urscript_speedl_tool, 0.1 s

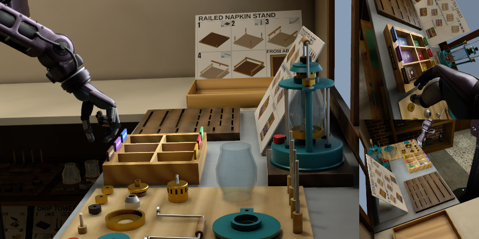R -192 333 1228, -7 96 -26, 92 16 35, 18, tips 13 24 105, 20 55 106, 5 54 105, -8 34 56, -18 33 50. Base. Camera 1263, -1 24 97, 100 6 0

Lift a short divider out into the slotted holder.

speedl(in_tool([-0.007, 0.096, -0.004, -0.19, 0.02, -0.67]), a=5)
rq_move(198)
set_thumb([0.000, 0.000, 0.000])
set_index([0.000, 0.000, 0.000])
set_middle([0.000, 0.000, 0.000])
set_ring([0.000, 0.000, 0.000])
set_little([0.000, 0.000, 0.000])
set_base([0.000, 0.000, 0.00])
